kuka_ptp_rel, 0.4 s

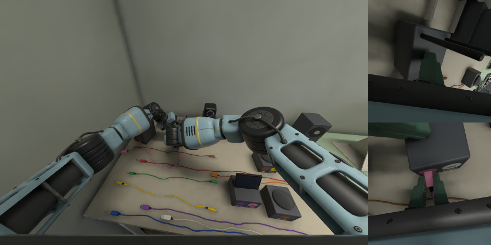R joints 98 -5 -122 68 -121 55 94, 582 40 47, 57 -1 -82, -1 -100 0, 14. L joints 80 8 -67 37 -85 60 19, 653 35 84, 18 -61 -77, -1 -79 62, 0. Torso joints 504. Base. Head 0 40. Camera 115 0 589, 76 0 -64, 0 -100 0

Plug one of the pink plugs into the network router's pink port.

R: PTP_REL {A1 0.01, A2 0.06, A3 -0.05, A4 0.15, A5 -0.19, A6 -0.14, A7 0.01}
R: GRIP(28.8)
L: PTP_REL {A1 0.03, A2 0.31, A3 -0.04, A4 0.66, A5 -0.07, A6 -0.08, A7 0.47}
L: GRIP(0.2)
